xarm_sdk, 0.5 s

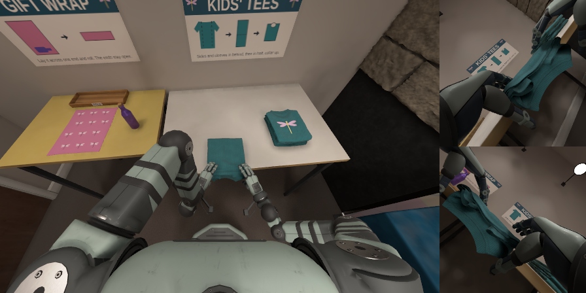R 409 -112 2, 76 36 -54, 50 22 84, 81, tips 12 -10 103, 18 89 104, 3 90 105, -11 90 102. L 412 34 2, 61 -28 -74, -67 32 -67, 81, tips 12 11 103, 18 -89 104, 3 -90 105, -11 -91 102. Base. Head 0 56. Camera 124 -2 676, 56 0 -83, 0 -100 0
right.set_servo_cartesian([409.4, -111.8, 2.2, 122.8, -0.6, 115.0])
right.set_gripper_position(850)
right.move_thumb(12.4, -10.4, 103.2)
right.move_index(18.1, 88.8, 104.3)
right.move_middle(3.0, 89.9, 105.4)
right.move_ring(-10.8, 90.1, 102.4)
left.set_servo_cartesian([411.9, 34.1, 2.4, -137.7, 0.5, -114.8])
left.set_gripper_position(850)
left.move_thumb(12.3, 10.8, 103.1)
left.move_index(18.0, -88.9, 104.3)
left.move_middle(2.9, -89.8, 105.4)
left.move_ring(-10.5, -90.6, 102.4)
base.move(0.0, 0.0, 0.0)
head.move(0.0, 56.1)

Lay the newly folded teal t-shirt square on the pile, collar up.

right.set_servo_cartesian([418.5, -107.7, -1.0, 121.3, -0.4, 115.0])
right.move_thumb(12.2, -10.7, 103.6)
right.move_index(18.0, 88.9, 104.2)
right.move_middle(3.1, 90.1, 105.4)
right.move_ring(-10.8, 90.0, 102.4)
left.set_servo_cartesian([420.6, 30.3, -0.5, -136.4, 0.5, -114.9])
left.move_thumb(12.4, 10.1, 103.5)
left.move_index(18.0, -88.0, 104.4)
left.move_middle(3.0, -90.0, 105.4)
base.move(0.1, 0.0, 0.0)
